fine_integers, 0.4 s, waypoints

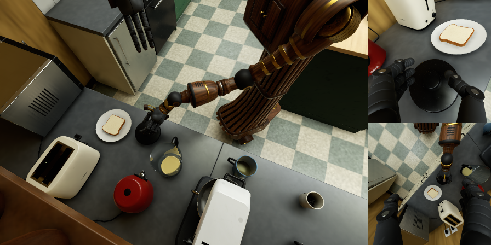R 686 7 536, 0 0 -100, 0 100 0, 126, tips 0 -75 145, 23 74 147, 0 74 147, -23 74 147. L 816 134 84, 81 6 -59, -14 -95 -29, 63, tips 0 41 145, 23 -40 147, 0 -39 147, -23 -39 147. Camera 708 590 974, -10 -41 -91, -94 35 -6
68553,661,53574,-31,-31414,-7,12610,0,-7529,14510,2303,7362,14675,0,7362,14675,-2303,7362,14675,81599,13417,8424,-26067,3862,-13114,6274,0,4112,14500,2303,-3968,14667,0,-3932,14677,-2303,-3926,14657

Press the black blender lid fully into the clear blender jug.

68487,804,53622,-15,-31409,3,12610,0,-7528,14510,2303,7360,14675,0,7360,14675,-2303,7360,14675,82176,13598,5012,-26051,3863,-13125,6319,0,4157,14524,2303,-4002,14670,0,-3966,14680,-2303,-3918,14661
